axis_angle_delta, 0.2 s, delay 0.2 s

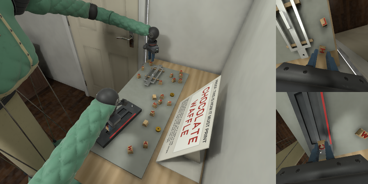R 538 -109 81, -12 8 -99, 80 -58 -15, 19. L 756 557 70, 0 0 -100, -61 80 1, 28. Base. Camera 697 -542 709, -3 74 -67, 100 5 1

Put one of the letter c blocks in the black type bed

right position: -0.1 -0.1 -0.5; rotation: 0.47 -0.68 0.57 0.1; gripper: 1.3
left position: -0.1 -0.1 0.1
base: 0.0 0.0 0.0
